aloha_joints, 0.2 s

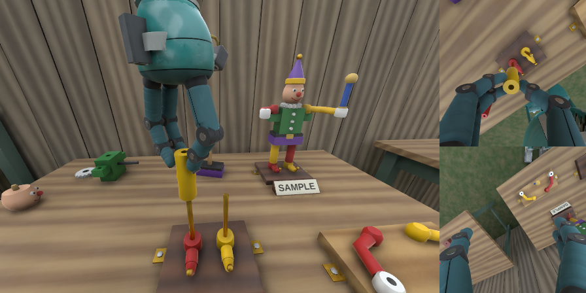R joints 120 70 -79 65 -73 113 115, 517 -339 1222, 0 0 -100, 0 100 0, 126, tips 0 -75 146, 12 74 147, -12 74 147. L joints 98 68 -76 135 -84 83 -17, 327 152 975, 2 1 -100, -26 -97 -2, 16, tips 0 17 145, 12 -17 147, -12 -15 146. Torso joints 470. Base. Head 25 22. Camera 192 39 1058, 84 39 -38, 42 -91 0
[1.714, 1.178, -1.326, 2.348, -1.458, 1.456, -0.296, 0.12, 0.000, 0.017, 0.145, 0.012, -0.017, 0.147, -0.012, -0.015, 0.146, 2.101, 1.213, -1.374, 1.131, -1.272, 1.971, 2.003, 1.00, 0.000, -0.075, 0.146, 0.012, 0.074, 0.147, -0.012, 0.074, 0.147, 0.470, 0.000, 0.000, 0.000, 0.436, 0.387]

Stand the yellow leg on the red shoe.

[1.692, 1.170, -1.340, 2.350, -1.492, 1.445, -0.289, 0.01, 0.000, 0.007, 0.141, 0.012, -0.009, 0.144, -0.012, -0.007, 0.143, 2.101, 1.213, -1.374, 1.131, -1.272, 1.971, 2.003, 1.00, 0.000, -0.075, 0.146, 0.012, 0.074, 0.147, -0.012, 0.074, 0.147, 0.470, 0.000, 0.000, 0.000, 0.434, 0.387]
